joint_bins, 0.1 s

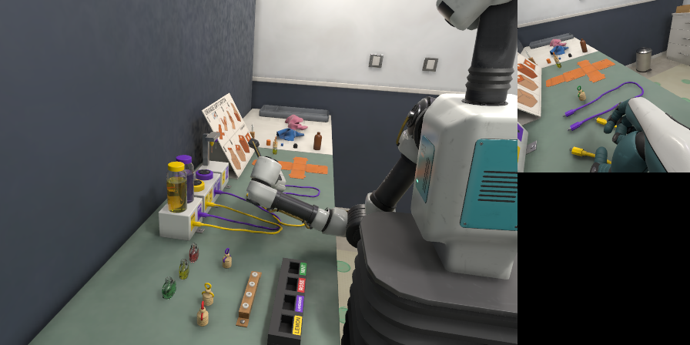R joints 18 9 95 -48 -101 134, 453 -446 71, 51 -49 -71, -68 -73 0, 11, tips 17 28 106, 18 65 107, 6 43 74, -10 40 66, -21 39 59. Torso joints 299. Base. Camera 295 685 573, 14 -92 -37, -98 -17 5

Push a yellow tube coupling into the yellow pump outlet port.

130 129 126 132 126 127 32 128 128 128 128 128 128 128 128 128 128 128 128 128 128 128 128 128 128 128
